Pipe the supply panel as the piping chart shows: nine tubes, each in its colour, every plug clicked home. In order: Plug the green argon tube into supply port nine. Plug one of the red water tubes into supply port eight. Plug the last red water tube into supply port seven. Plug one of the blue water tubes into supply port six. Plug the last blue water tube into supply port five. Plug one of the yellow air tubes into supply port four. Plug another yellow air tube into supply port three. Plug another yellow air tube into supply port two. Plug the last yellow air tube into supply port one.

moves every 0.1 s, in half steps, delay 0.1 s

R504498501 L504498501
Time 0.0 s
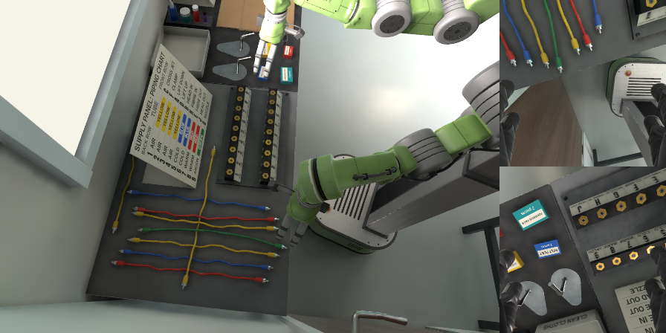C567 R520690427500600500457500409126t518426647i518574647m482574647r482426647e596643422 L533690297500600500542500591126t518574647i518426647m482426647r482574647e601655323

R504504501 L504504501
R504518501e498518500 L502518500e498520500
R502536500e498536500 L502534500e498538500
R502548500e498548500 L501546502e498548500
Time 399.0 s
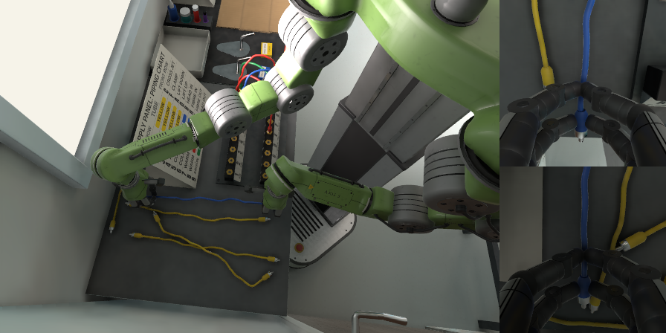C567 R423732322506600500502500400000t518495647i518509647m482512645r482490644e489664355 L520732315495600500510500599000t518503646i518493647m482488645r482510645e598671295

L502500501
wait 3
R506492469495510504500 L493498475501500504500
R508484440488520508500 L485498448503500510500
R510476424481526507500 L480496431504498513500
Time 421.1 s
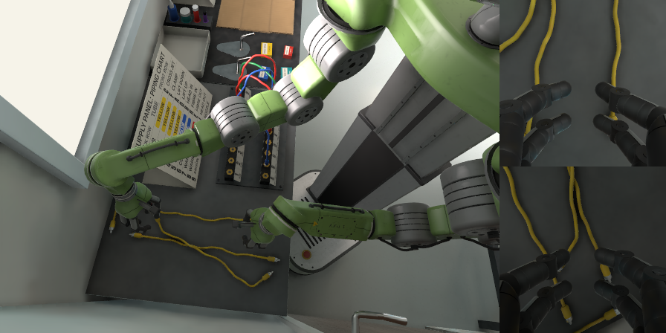C567 R428719302510598480454487412022t518481647i518519647m482519647r482481647e494659346 L505728294475597504499495600022t519519646i518481647m482481646r482519647e599677287

R461536558520470510500 L518500549495500474500
R467530550518474508500 L517498541496500478500
R474522539515480507500 L515498531496500482500
R487510522508490506500 L510496517
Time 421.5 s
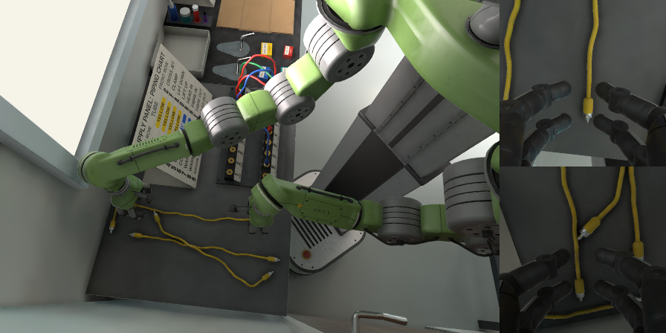C567 R420727313507600496473498404022t518481647i518519647m482519647r482481647e488659345 L509728303492600501498499600022t519519646i518481647m482481646r482519647e590672288

R498502507 Le488520502
R503498501501500502500 Le492522501
R504498499 L502500499
hold
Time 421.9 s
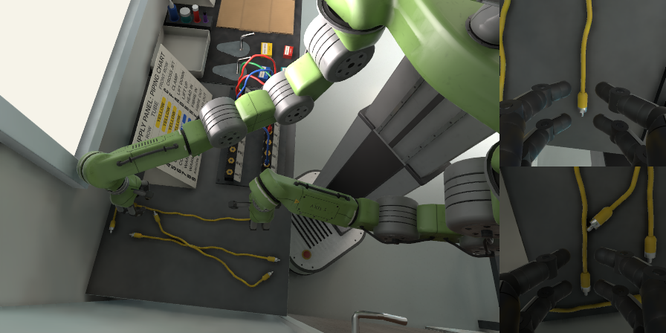C567 R419728315506600498476500403022t518481647i518519647m482519647r482481647e487660345 L510727305494600500498500600022t519519646i518481647m482481646r482519647e588673289

hold
L502500499499500498500
hold
R504496499
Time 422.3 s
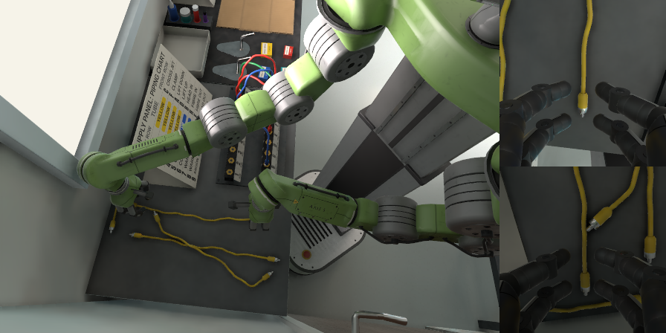C567 R419728315506600498476500403022t518481647i518519647m482519647r482481647e487660345 L510728305495600500498500600022t519519646i518481647m482481646r482519647e588673289

hold
hold
R503498501
hold
Re497488499 L503514501
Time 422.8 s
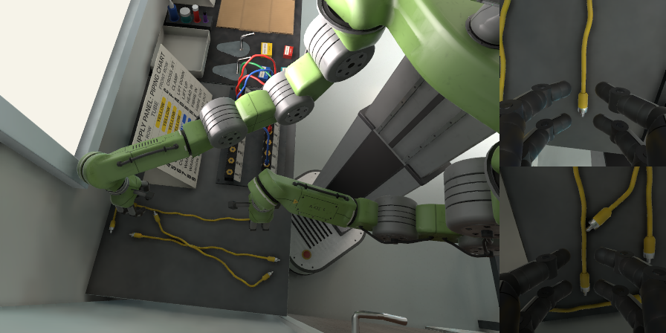C567 R419728315506600498476500403022t518481647i518519647m482519647r482481647e487660345 L510728305495600500498500600022t519519646i518481647m482481646r482519647e588673289

L504542501501500502500
L504556501
L504550501
L503536501
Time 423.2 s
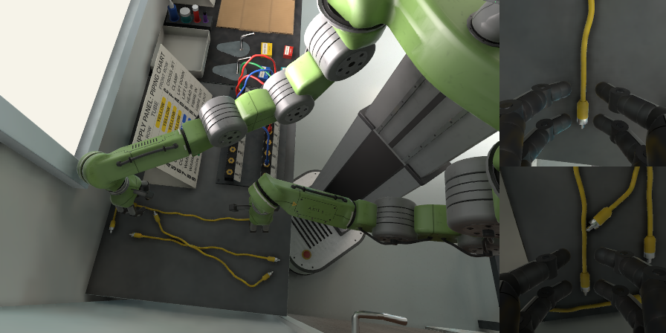C567 R419728315506600498476500403022t518481647i518519647m482519647r482481647e487658345 L510736305495600500498500600022t519519646i518481647m482481646r482519647e589675289

L503526501
L503516501
hold
Lm500500501
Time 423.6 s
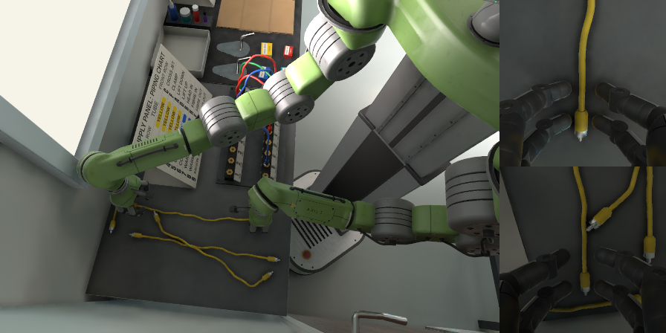C567 R419727315506600498476500403022t518481647i518519647m482519647r482481647e487658345 L510740305495600500498500600022t519519646i518481647m482481646r482518646e589677289

Lt500496500i500505500m500504501r500496501
hold
Lt500496500i500505500m500504500
Lt500496500i500505500m500505500r500495500
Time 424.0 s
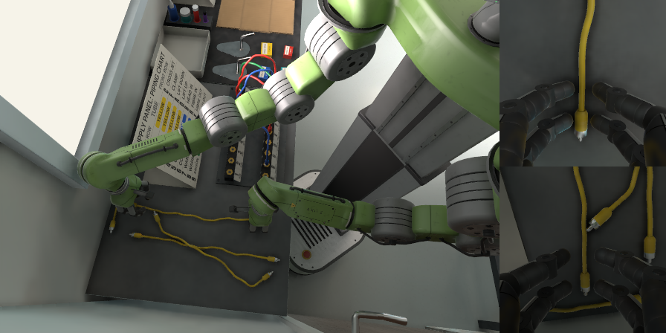C567 R419728315506600498476500403022t518481647i518519647m482519647r482481647e487658345 L510740305495600500498500600015t519516646i518485647m482483647r482516647e589677289

Lt500496500i500505500m500505500r500495500
Lt500496500i500505500m500505500r500495500
Lt500496500i500505500m500499500r500500501
Lt500496500i500505500m500499500r500501500
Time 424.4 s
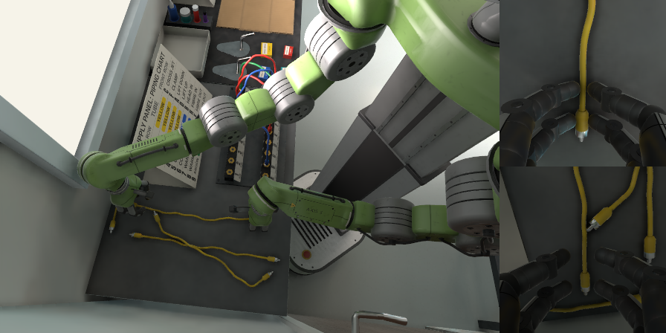C567 R419728315506600498476500403022t518481647i518519647m482519647r482481647e487658345 L510740305495600500498500600005t519511646i518490647m482486647r482513647e589677289

Lt500496500i500505500r500500499
Lt500495500i500506499
Lt500494499i500507499
Lt500497499i500504499r500501501
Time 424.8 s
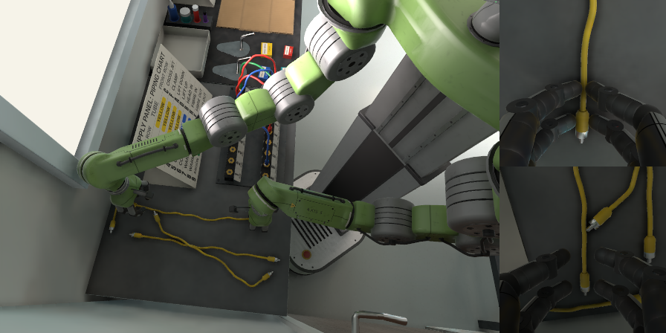C567 R419728315506600498476500403022t518481647i518519647m482519647r482481647e487658345 L510740305495600500498500600002t519510648i518492648m482486646r482514646e589677289

Lt500484492i500523488m500519492r500481492
Lt500471483i500539473m500536479r500464479
Lt500463474i500549458m500545466r500455466
hold
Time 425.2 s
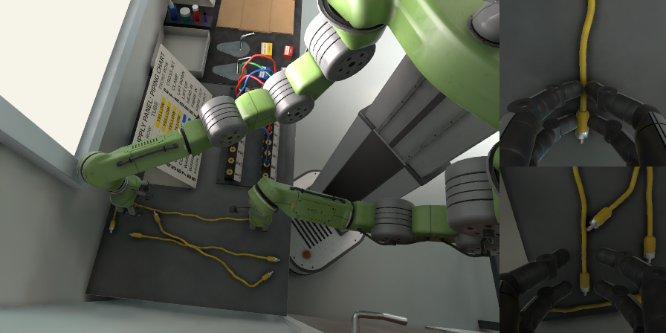C567 R419728315506600498476500403022t518481647i518519647m482519647r482481647e487658345 L510740305494600500498500600000t519509647i518493647m482489645r482512645e589677289

Lt500464474m500543467
hold
hold
L508498497
L512490498
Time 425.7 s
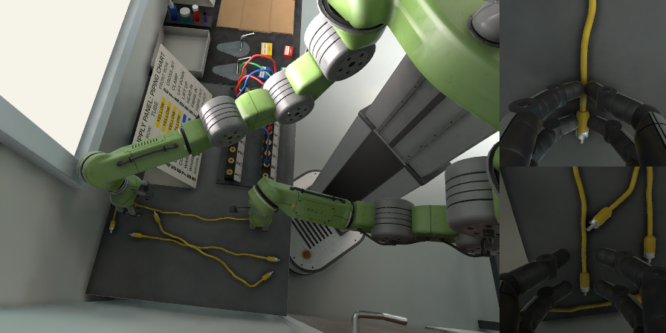C567 R419728315506600498476500403022t518481647i518519647m482519647r482481647e487658345 L510741305494600500498500600000t519508647i518494647m482489645r482511645e589677289

L520478497
L525466498
L527462497e520492495
L525464498e516498496
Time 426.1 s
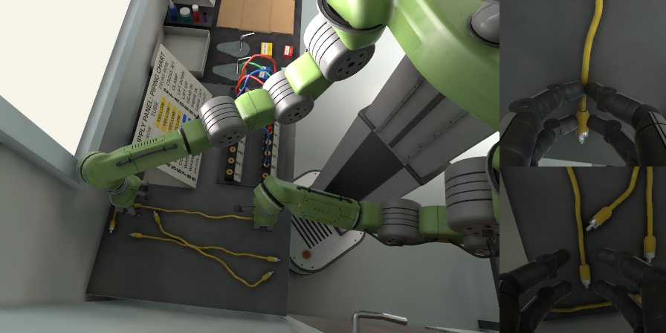C567 R419728315506600498476500403022t518481647i518519647m482519647r482481647e487658345 L514736305494600500498500600000t519508647i518494647m482489645r482511645e592676288

L516478498e508502497
L506492500e500500500
Le496500501
hold
